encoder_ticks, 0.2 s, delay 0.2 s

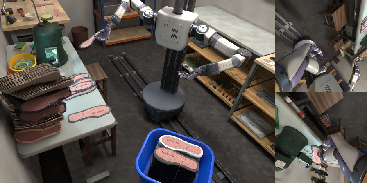R joints 73 124 -90 137 -139 32 59, 392 -534 903, 96 -26 2, 2 0 -100, 0, tips 15 38 124, 21 53 126, 5 52 126, -12 47 122, -28 49 109. L joints 65 73 -63 101 -44 82 -96, 436 231 924, -39 -92 0, -22 9 97, 40, tips 15 -19 124, 21 -74 125, 4 -74 125, -12 -75 122, -27 -76 110. Torso joints 542. Base. Camera 1608 537 1706, -67 -36 -65, -51 86 6
2881,3462,1029,3601,464,2410,2716,0,15,38,124,21,53,126,5,52,126,-12,47,122,-28,49,109,2783,2879,1336,3193,1550,2984,958,40,15,-19,124,21,-74,125,4,-74,125,-12,-75,122,-27,-76,110,542,0,0,2048

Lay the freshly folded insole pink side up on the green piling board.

2882,3462,1029,3603,463,2412,2717,0,17,51,119,20,47,123,4,46,123,-12,47,122,-28,49,109,2782,2880,1336,3194,1550,2983,958,40,15,-19,124,21,-74,125,4,-74,125,-12,-75,122,-27,-76,110,542,-51,-81,1959
